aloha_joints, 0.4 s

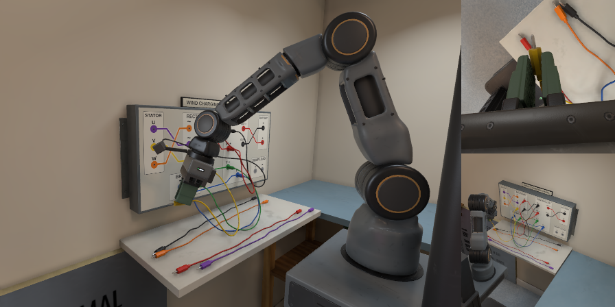R joints -30 14 115 19 33 -46, 440 255 175, 19 32 -93, 87 -48 1, 12. Torso joints 503. Base. Camera -62 615 378, 69 -71 -15, -72 -70 3
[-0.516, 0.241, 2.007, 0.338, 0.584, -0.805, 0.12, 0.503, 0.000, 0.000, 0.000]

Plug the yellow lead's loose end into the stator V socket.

[-0.513, 0.235, 1.903, 0.153, 0.620, -0.364, 0.00, 0.503, 0.000, 0.000, 0.000]
